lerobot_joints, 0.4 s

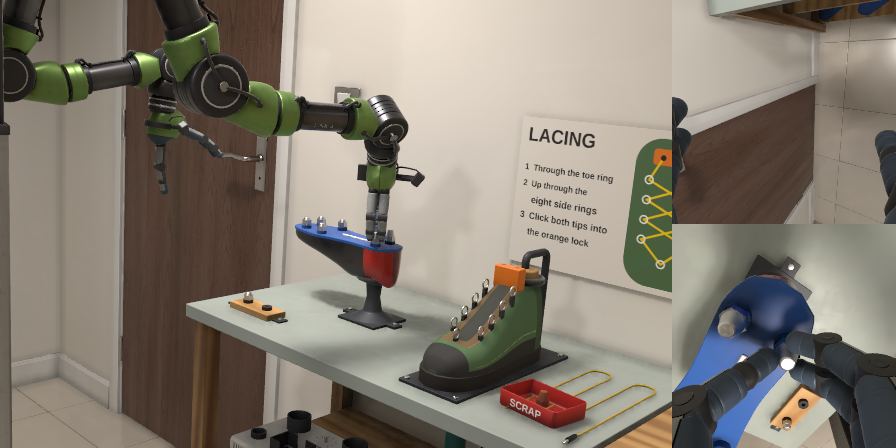R joints -2 18 70 35 -66 118, 615 -144 968, 0 1 -100, -56 -83 0, 6, tips 0 -12 145, 12 10 146, -12 10 146. L joints 9 -24 126 0 -110 0, 362 263 1037, 53 8 -85, -84 -13 -53, 126, tips 0 75 145, 12 -74 147, -12 -74 147. Torso joints 845. Base. Camera -214 -1496 1287, 47 86 -19, 88 -47 6
{"right_j1.pos": -2.0, "right_j2.pos": 18.3, "right_j3.pos": 69.6, "right_j4.pos": 34.9, "right_j5.pos": -65.9, "right_j6.pos": 118.1, "right_grip.pos": 4, "right_thumb_x.pos": 0.0, "right_thumb_y.pos": -12.5, "right_thumb_z.pos": 144.7, "right_index_x.pos": 11.5, "right_index_y.pos": 10.1, "right_index_z.pos": 145.6, "right_middle_x.pos": -11.5, "right_middle_y.pos": 10.4, "right_middle_z.pos": 146.3, "left_j1.pos": 8.7, "left_j2.pos": -24.0, "left_j3.pos": 126.1, "left_j4.pos": 0.1, "left_j5.pos": -109.9, "left_j6.pos": -0.1, "left_grip.pos": 100, "left_thumb_x.pos": 0.0, "left_thumb_y.pos": 75.2, "left_thumb_z.pos": 145.4, "left_index_x.pos": 11.5, "left_index_y.pos": -74.1, "left_index_z.pos": 146.5, "left_middle_x.pos": -11.5, "left_middle_y.pos": -74.1, "left_middle_z.pos": 146.5, "t1.pos": 845.0, "forward.pos": 0.0, "left.pos": 0.0, "turn_left.pos": 0.0}

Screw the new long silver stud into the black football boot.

{"right_j1.pos": -0.6, "right_j2.pos": 23.9, "right_j3.pos": 61.4, "right_j4.pos": 40.2, "right_j5.pos": -81.9, "right_j6.pos": 93.0, "right_grip.pos": 17, "right_thumb_x.pos": 0.0, "right_thumb_y.pos": -21.5, "right_thumb_z.pos": 144.9, "right_index_x.pos": 11.5, "right_index_y.pos": 19.5, "right_index_z.pos": 145.6, "right_middle_x.pos": -11.5, "right_middle_y.pos": 18.8, "right_middle_z.pos": 146.3, "left_j1.pos": 8.7, "left_j2.pos": -23.9, "left_j3.pos": 126.0, "left_j4.pos": 0.1, "left_j5.pos": -109.9, "left_j6.pos": 0.0, "left_grip.pos": 100, "left_thumb_x.pos": 0.0, "left_thumb_y.pos": 75.2, "left_thumb_z.pos": 145.4, "left_index_x.pos": 11.5, "left_index_y.pos": -74.1, "left_index_z.pos": 146.5, "left_middle_x.pos": -11.5, "left_middle_y.pos": -74.1, "left_middle_z.pos": 146.5, "t1.pos": 845.0, "forward.pos": 0.0, "left.pos": -0.1, "turn_left.pos": 0.0}
